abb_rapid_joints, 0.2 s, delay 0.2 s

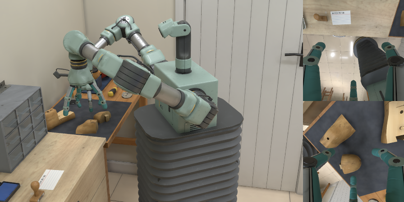R joints -12 114 -4 119 -89 72 -79, 345 -433 91, 1 12 -99, -12 -99 -12, 100, tips 0 -58 147, 50 29 146, -50 29 147. L joints 128 18 -97 86 -96 120 -62, 450 51 332, 0 0 -100, 0 -100 0, 142, tips 0 82 147, 71 -41 147, -71 -41 147. Torso joints 318. Base. Camera 657 1464 1001, -29 -86 -43, -94 33 -3
T_ROB_R: MoveAbsJ [-12.0,114.5,-4.0,118.8,-88.7,71.7,-79.0], vmax, fine, tool0;
T_ROB_R: g_MoveTo 100.1;
T_ROB_R: Set_thumb [0.0,-58.4,146.6];
T_ROB_R: Set_index [50.3,28.9,146.4];
T_ROB_R: Set_middle [-50.1,28.7,146.8];
T_ROB_L: MoveAbsJ [127.8,17.8,-96.6,86.4,-95.6,120.4,-62.1], vmax, fine, tool0;
T_ROB_L: g_MoveTo 142.1;
T_ROB_L: Set_thumb [0.0,82.0,146.6];
T_ROB_L: Set_index [71.1,-41.0,146.5];
T_ROB_L: Set_middle [-71.1,-41.0,146.5];
Set_torso [318.5];
Set_base [0.0,0.0,0.0];

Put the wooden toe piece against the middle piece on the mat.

T_ROB_R: MoveAbsJ [-4.0,114.0,-14.0,123.0,-89.0,73.9,-114.6], vmax, fine, tool0;
T_ROB_R: g_MoveTo 100.7;
T_ROB_R: Set_thumb [0.0,-58.6,146.7];
T_ROB_R: Set_index [50.6,29.2,146.5];
T_ROB_R: Set_middle [-50.5,28.8,146.8];
